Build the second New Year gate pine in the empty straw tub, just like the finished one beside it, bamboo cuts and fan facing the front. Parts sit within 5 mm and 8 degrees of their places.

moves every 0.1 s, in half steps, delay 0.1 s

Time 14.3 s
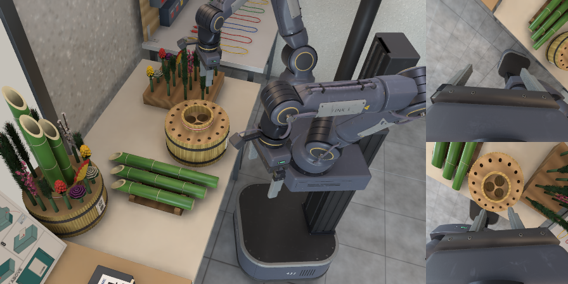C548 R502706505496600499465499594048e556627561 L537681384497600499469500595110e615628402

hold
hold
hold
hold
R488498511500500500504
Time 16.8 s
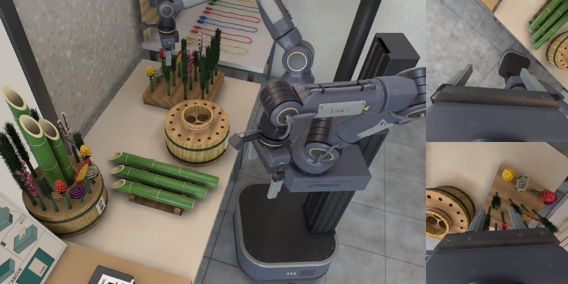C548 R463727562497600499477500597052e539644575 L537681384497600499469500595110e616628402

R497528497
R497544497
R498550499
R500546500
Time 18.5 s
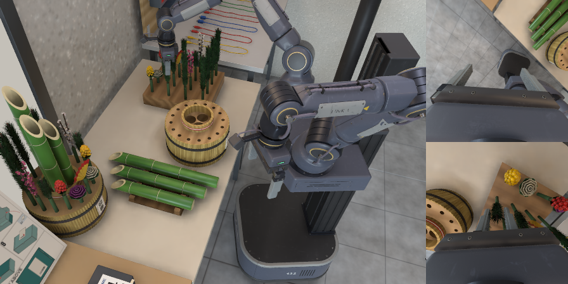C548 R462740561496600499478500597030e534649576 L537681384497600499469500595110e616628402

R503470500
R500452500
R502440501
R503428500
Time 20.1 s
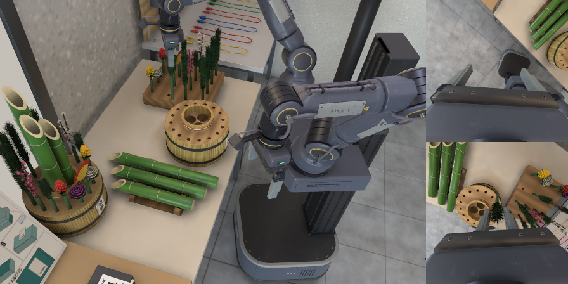C548 R471701521496600500478500597030e541635560 L537681384497600499469500595110e615628402

R522470408
R524470406
R522472405
R521482412
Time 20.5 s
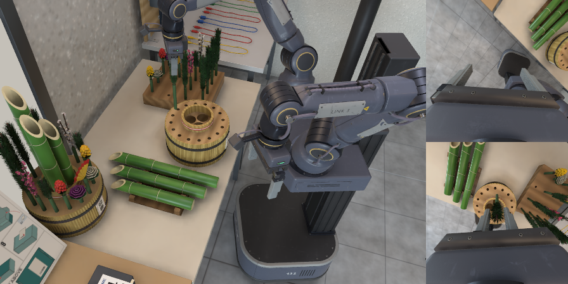C548 R476695501497600499478500597030e539635550 L537681384497600499469500595110e615628402

R520494422e482510460
R515510449
R507522480
R503516497
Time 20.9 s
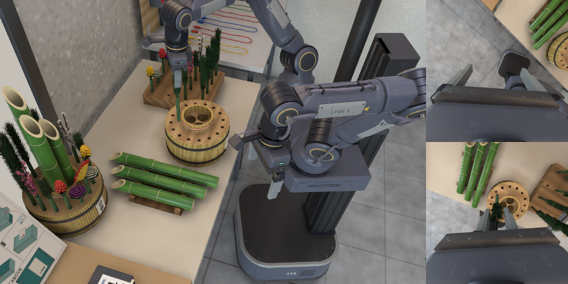C548 R479693484496600500478500597030e535636542 L537681383497600499469500595110e616628402

R500504503
hold
hold
R503512503
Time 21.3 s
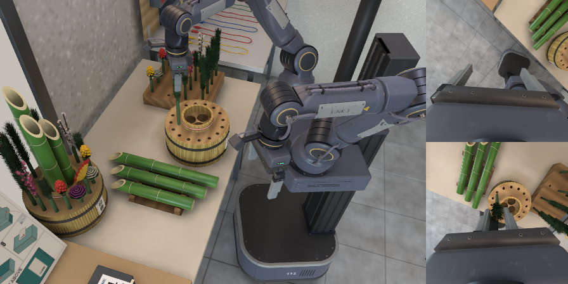C548 R479696484496600499478500597030e535637541 L537681384497600499469500595110e616628402

R503528503
R502546504
R502554504
R503556503
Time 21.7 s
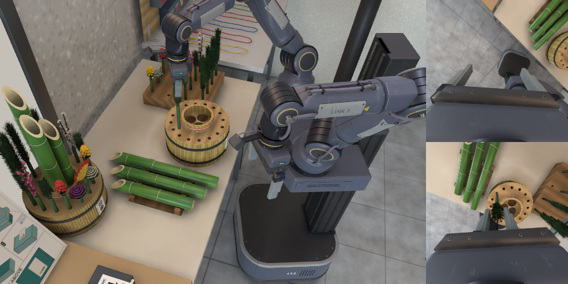C548 R479703484497600499478500597030e534637542 L537681384497600499469500595110e616628402

R504550501
R503548503
R502550504
R500544503
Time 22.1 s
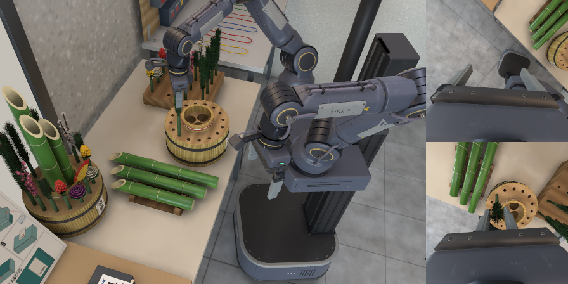C548 R479715484497600499478500597030e532639542 L537681384497600499469500595110e615628402

R502532501
R503518503
R503504503
hold
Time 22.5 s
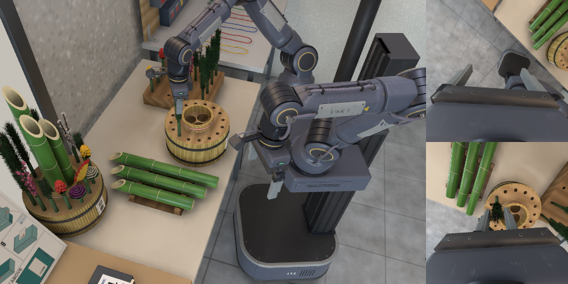C548 R479721484497600499477500597030e530641542 L537681384497600499469500595110e616628402

hold
R502498501500500500510
R502498501500500500509
hold
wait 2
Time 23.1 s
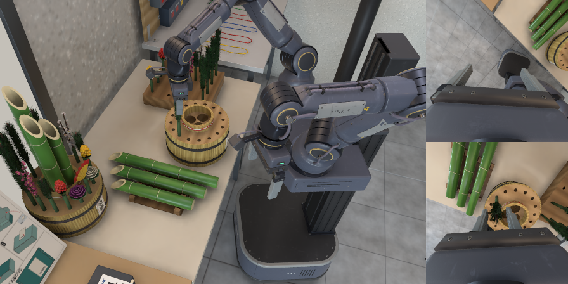C548 R479721484497600499478500597040e530641542 L537681384497600499469500595110e616628402

hold
R502492501
R503482503
R503466503
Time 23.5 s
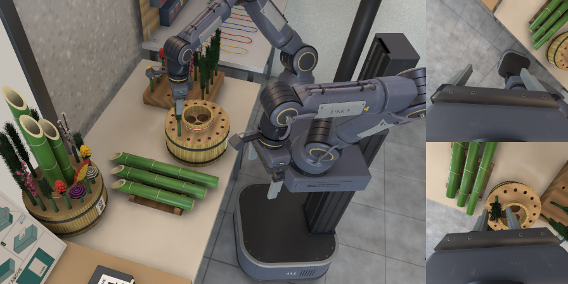C548 R479720484497600499478500597039e530641542 L537681384497600499469500595110e616628402

R504452501
R504440501
R504430501
R505428515500500503512
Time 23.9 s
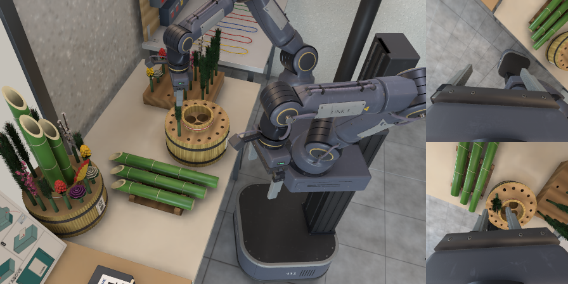C548 R480709484496600499477500597039e533638542 L537681384497600499469500595110e616628402

R507430538500502506500e530480529
R511446563499504507500
R513472588499506507500
R514492600498506509500
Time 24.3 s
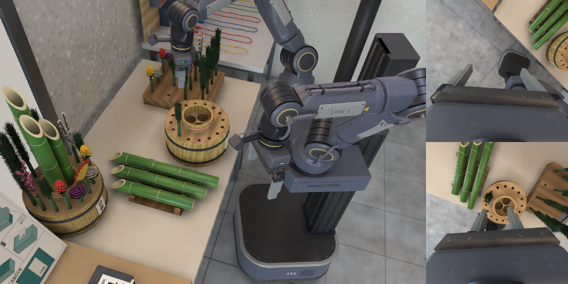C548 R481696494492600499479500598051e540634548 L537681384497600499469500595110e615628402

R514498605498506509500
R515498601499506507500
R515500604499506507500
R514502603499504507500
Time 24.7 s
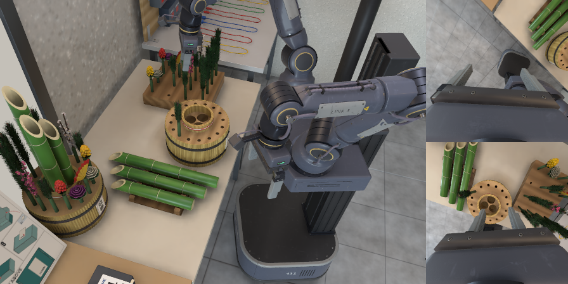C548 R484696516486599498484500599051e554628561 L537681384497600499469500595110e615628402

R514502603499504507500
R514504603499506507500
R517506602498506509500
R515508601499506510500
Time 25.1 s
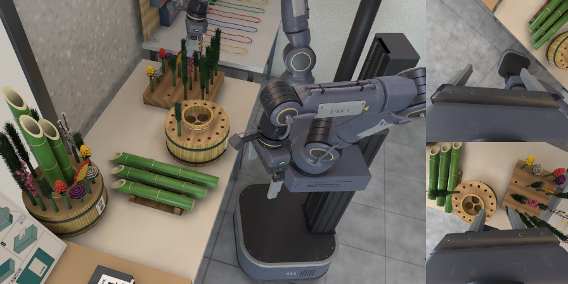C548 R487697538480598497488500599051e568625567 L537681384497600499469500595110e615628402

R515512601501506508500
R514518600501506508500
R511526597501506508500
R507540586499504507500
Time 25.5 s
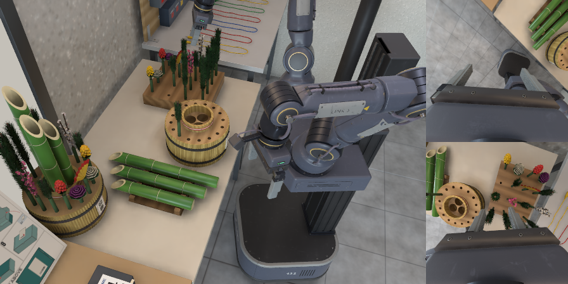C548 R489700559474596498492500600051e579624568 L537681384497600499469500595110e615628402

R503558566499504507500
R498558541
R497546519500502503500
R498528506
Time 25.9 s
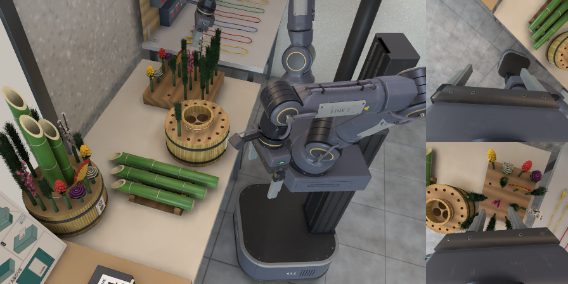C548 R489712572470595498494500600051e579624569 L537681384497600499469500595110e615628402

hold
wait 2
R501498498
R500500500
R497512500
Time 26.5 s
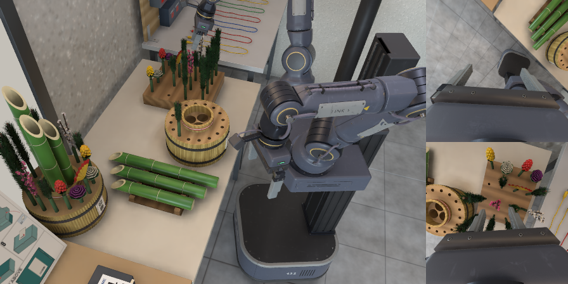C548 R489714572469595498495500600051e578625570 L537681384497600499469500595110e615628402

R493526499
R489540498
R486550498
R486544498
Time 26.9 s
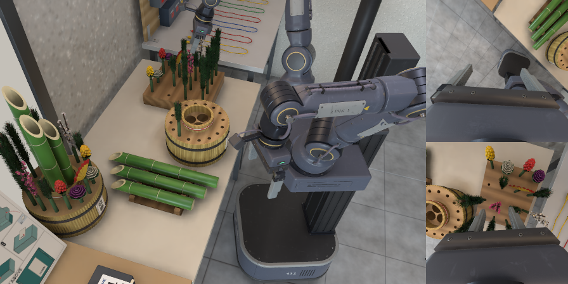C548 R487720572469595498494500600051e574626571 L538681384497600499469500595110e615628402

R490534499
R497518500
hold
R502498501
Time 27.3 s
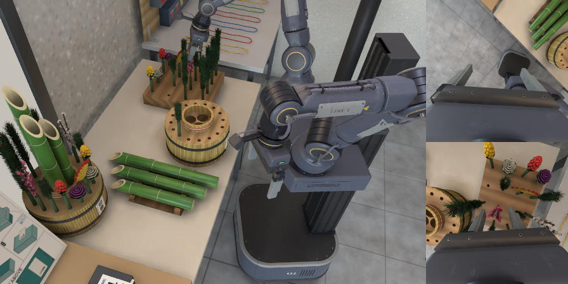C548 R485727572469595498494500600051e568628573 L537681384497600499469500595110e615628402

R502498501502502501474
hold
R501498498500500500500
hold
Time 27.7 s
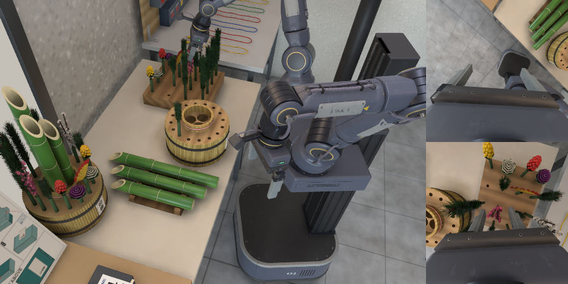C548 R485728572469595499495500600051e568628573 L537681384497600499469500595110e615628402

hold
hold
hold
hold
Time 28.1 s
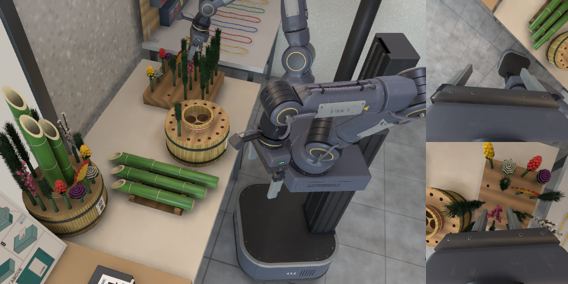C548 R485727572469595499495500600034e568628573 L537681384497600499469500595110e615628402

hold
hold
R502486501
R502470501
R503454500
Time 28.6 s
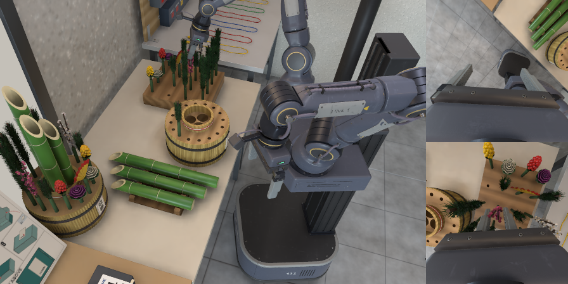C548 R485726572469595499495500600028e568628573 L537681384497600499469500595110e615628402

R503442500
R503426500
R503414500
R503406500
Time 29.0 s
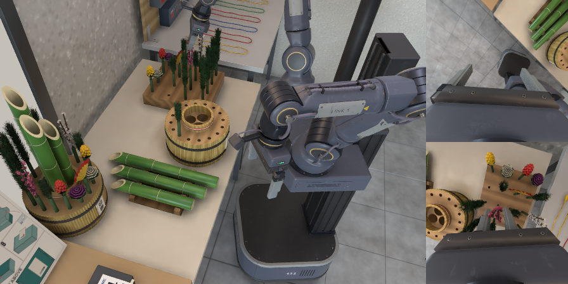C548 R485714572469595499495500600028e574625571 L537681384497600499469500595110e615628402

R500398500500498500500
R501394498
R501390498500498500500
R501392496500496500500
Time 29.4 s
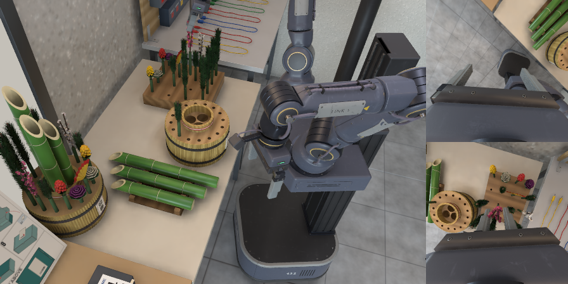C548 R485692571469595498494500600028e580624569 L537681384497600499469500595110e615628402

R502392494
R501390493500498500500
R501390490500498500500
R502392483500496500500
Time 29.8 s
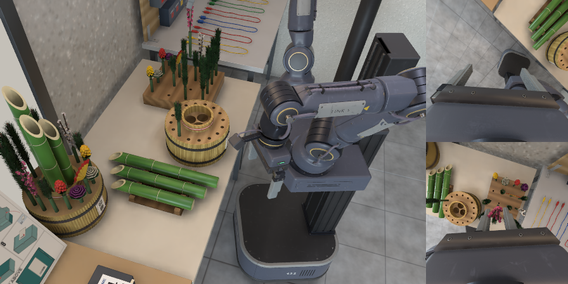C548 R485669570469595498492500600028e581623568 L538681384497600499469500595110e615628402

R501396477
R502400464500498500500
R502410449500496500500e450508496
R504446423
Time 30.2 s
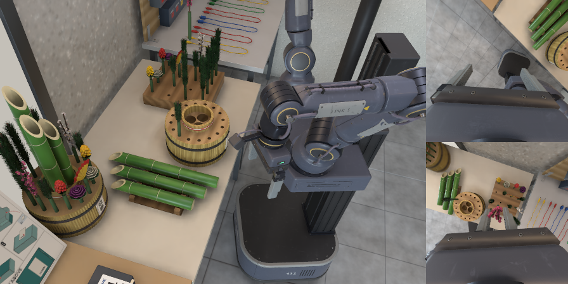C548 R485646565469595497490500600028e573624568 L537681384496600499469500595110e615628402

R504484402500496500500
R503514394500496500500
R503530396500496500500
R505542398500496500500
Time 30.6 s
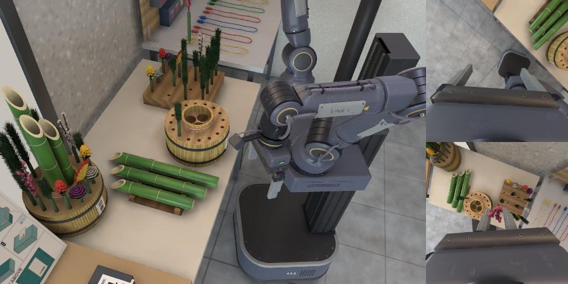C548 R485641543469595496487500599028e568624565 L537681384497600499469500595110e615628402

R505548403500496500500
R504554405499496502500
R504558405499496502500
R505558409500496500500
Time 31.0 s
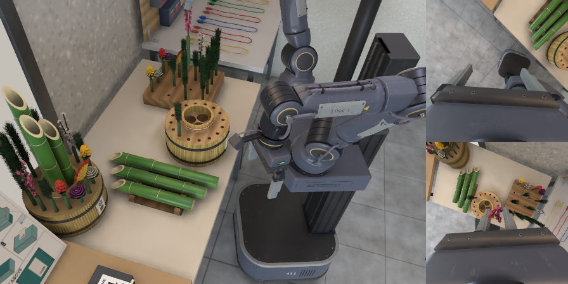C548 R486651524469595496484499599028e566624563 L537681384497600499469500595110e615628402

R505558409498494499500
R504560408
R505558409499496502500
R505558409499496502500
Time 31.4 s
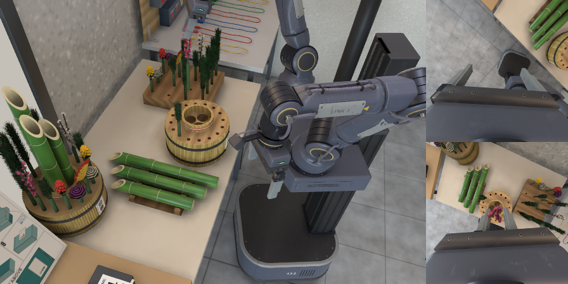C548 R486664504470595495481500598028e560625558 L537681384497600499469500595110e615628402

R506558412500496500500
R505562419500496500500e454514465
R504562432
R503554460497498500500
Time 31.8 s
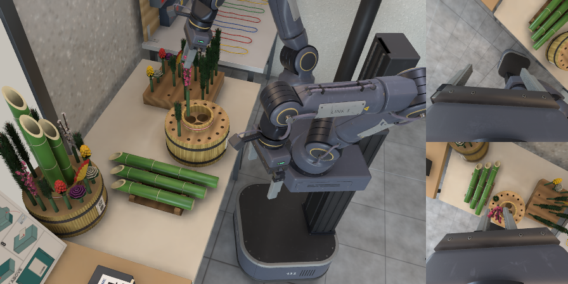C548 R486677485470595494479499598028e552627550 L537681384497600499469500595110e615628402

R503538484
R503520497500498500500
R502506501
hold
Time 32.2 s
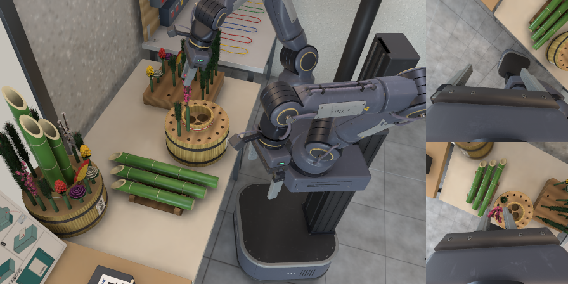C548 R487686479470595493478500597028e548628548 L538681384497600499469500595110e615628402

hold
hold
hold
R503510503
R503524503
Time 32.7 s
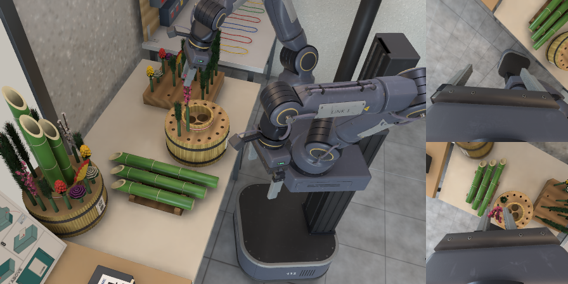C548 R486686479470595493477500597028e548628548 L537681384497600499469500595110e615628402

R505538504
R505544504
R503546503
R503544500
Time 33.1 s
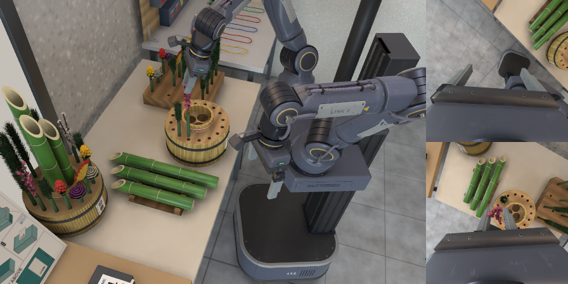C548 R487695479470595494477499597028e547629548 L537681384497600499469500595110e615628402

R504546498
R504544498
R504538498
R504528498
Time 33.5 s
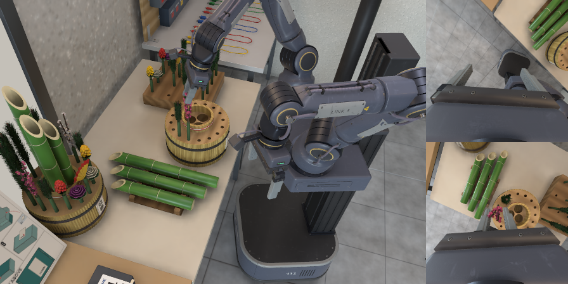C548 R487706478470595494477499597028e545630546 L537681384497600499469500595110e615628402

R504514498
R503504500
hold
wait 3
R502498501497500500518
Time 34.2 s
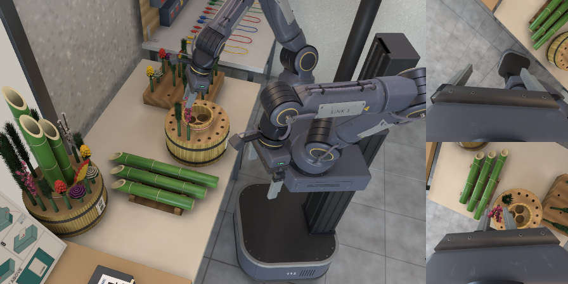C548 R487708478470595494477499597028e544630546 L537681384497600499469500595110e615628402

hold
hold
hold
R502498501500500500500
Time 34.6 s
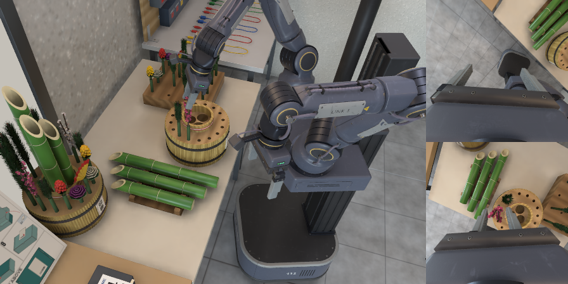C548 R487708478470595493477500597046e544630546 L537681384497600499469500595110e615628402

hold
R503498503
R506488502
R510476504
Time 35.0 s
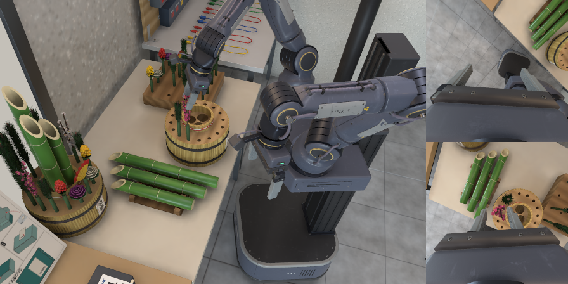C548 R487708478470595493477500597046e544630546 L537681384497600499469500595110e615628402

R514460505
R516448506
R522436506
R522434514500500500506
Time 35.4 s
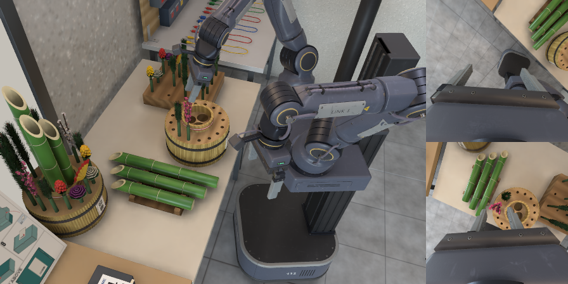C548 R490699479470595493477500597046e548628548 L537681384497600499469500595110e615628402

R511462545
R498494581
R492510603
R491510607
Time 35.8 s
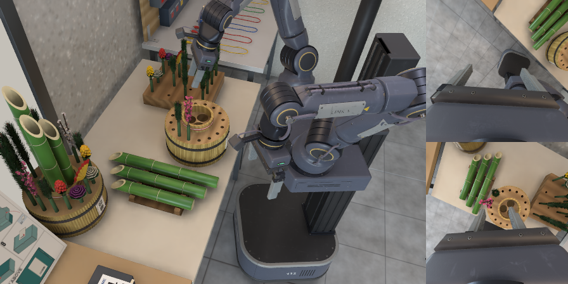C548 R491693490470595493477500597052e555626554 L537681384497600499469500595110e615628402

R491510607
R493510605
R493510608
R491510607
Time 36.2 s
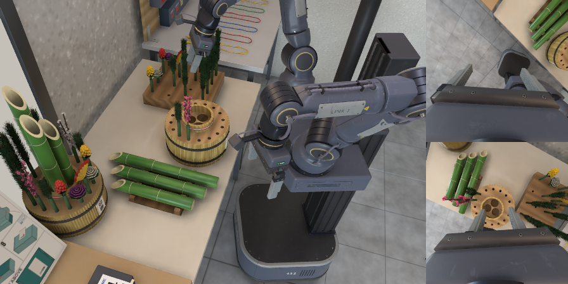C548 R489695513470595493477500597052e566624564 L537681384497600499469500595110e615628402

R491510604
R493512605
R493510605500502500500
R491512601
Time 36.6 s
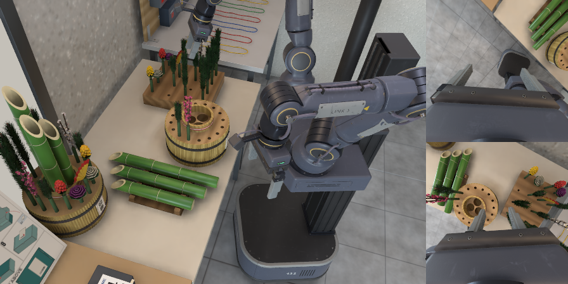C548 R487698536470595493477500597052e575624567 L537681384497600499469500595110e615628402

R489518594
R490528581
R492532552
R496530523
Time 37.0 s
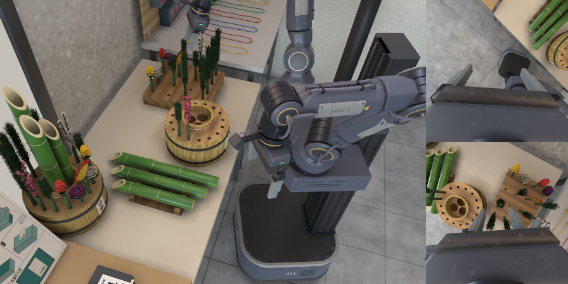C548 R485703555470595493478500598052e577624569 L537681384497600499469500595110e615628402

R500518506
hold
hold
hold
hold
